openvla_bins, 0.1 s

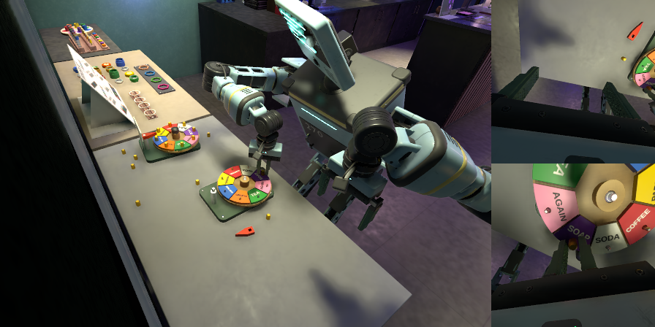R 64 27 1010, -5 75 66, -98 -14 10, 19. L 221 99 627, -5 76 65, -58 -55 60, 110. Base. Camera 740, 5 -76 -65

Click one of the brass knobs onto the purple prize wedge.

128 128 128 128 128 128 67 128 128 128 128 128 128 255 128 128 128
